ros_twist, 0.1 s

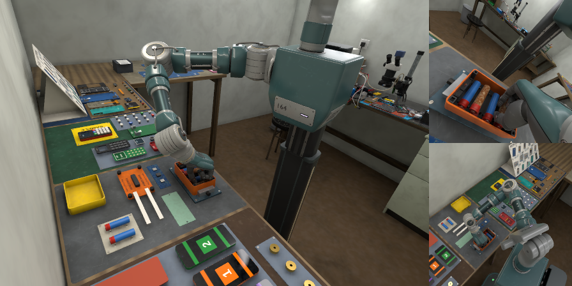R 320 -156 29, -1 0 -100, -97 25 1, 4, tips 15 33 124, 16 60 126, 6 44 75, -10 40 66, -21 39 59. Base. Camera 792 326 591, -64 -57 -52, -70 71 8

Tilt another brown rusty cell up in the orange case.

twist: {linear: {x: 0.000, y: 0.001, z: -0.008}, angular: {x: 0.17, y: -0.05, z: 0.00}}
gripper: {position: 0.005}
thumb: {thumb_x: 0.000, thumb_y: 0.000, thumb_z: 0.000}
index: {index_x: 0.000, index_y: 0.000, index_z: 0.000}
middle: {middle_x: 0.000, middle_y: 0.000, middle_z: 0.000}
ring: {ring_x: 0.000, ring_y: 0.000, ring_z: 0.000}
little: {little_x: 0.000, little_y: 0.000, little_z: 0.000}
cmd_vel: {linear: {x: 0.000, y: 0.000}, angular: {z: 0.00}}
